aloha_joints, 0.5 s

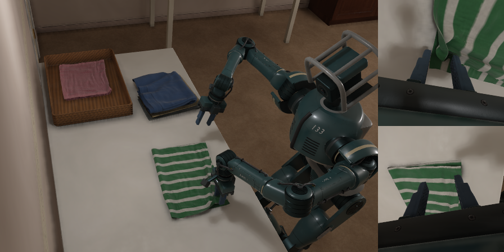R joints 117 76 -112 129 -96 79 -37, 404 -302 903, 31 0 -95, -95 0 -31, 45. L joints 96 19 -104 91 95 -77 72, 461 38 818, 0 0 -100, 1 -100 0, 34. Torso joints 289. Base. Camera 1008 939 2097, -30 -69 -66, -94 34 7
[1.672, 0.325, -1.821, 1.596, 1.661, -1.352, 1.256, 0.31, 2.047, 1.321, -1.954, 2.244, -1.682, 1.371, -0.646, 0.41, 0.289, 0.000, 0.000, 0.000]

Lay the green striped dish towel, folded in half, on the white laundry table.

[1.651, 0.325, -1.832, 1.593, 1.640, -1.334, 1.257, 0.31, 2.047, 1.320, -1.954, 2.244, -1.682, 1.371, -0.646, 0.41, 0.289, 0.000, 0.000, 0.000]
